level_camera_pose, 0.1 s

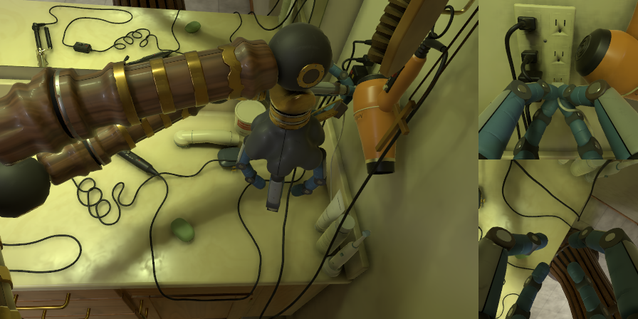R 129 551 321, 10 99 -8, -25 -5 -97, 48, tips 0 -34 179, 34 0 179, 0 34 179, -33 1 179. L 284 502 536, 100 -1 2, 1 -74 -68, 2, tips 0 11 176, 11 0 175, 0 -11 176, -11 -1 176. Base. Camera 852, 8 82 56, 100 -10 0
R532638330510599492475495403048t500500500i500500500m500500500r500500500 L571625384600499502501426432002t500500500i500500500m500500500r500500500 B500500500

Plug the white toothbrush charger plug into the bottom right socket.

Rt500501500i499500500 L573625384600499502501426433000t500481487i473500480m500528479r528500479
